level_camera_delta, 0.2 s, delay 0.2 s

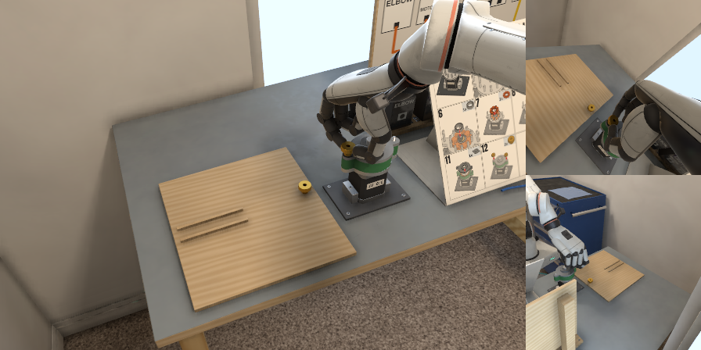R 121 517 617, 0 100 0, -61 0 79, 5, tips 22 47 153, 25 85 154, 9 61 98, -14 57 89, -30 57 80. Camera 635, -5 67 74, 100 7 0

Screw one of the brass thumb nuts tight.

R499499498501544500495t504509497i501493498m500500493r499501493l500502495
